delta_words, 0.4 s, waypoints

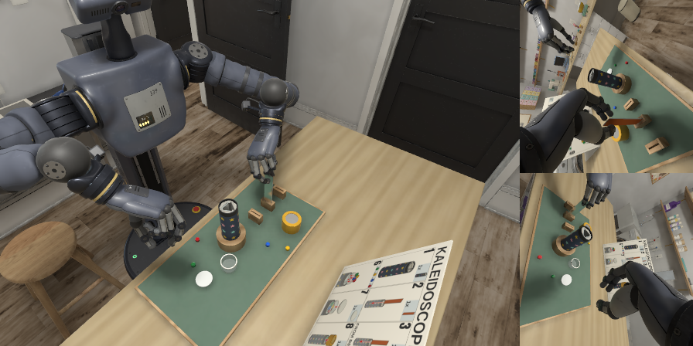R -190 508 325, 11 93 -35, 96 0 28, 22, tips 15 28 125, 24 66 126, 7 66 126, -10 40 66, -21 39 60. L 26 584 579, 31 92 -24, 61 0 79, 14, tips 15 -32 124, 24 -62 125, 6 -62 125, -10 -40 66, -21 -39 59. Camera 730, 1 70 71, 100 -1 0

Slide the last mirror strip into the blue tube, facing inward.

R right 0 open 1t500500500i500500500m500500500r500500500l500500500 L right 0 close 14t500493500i500508500m500508500r500500500l501501500
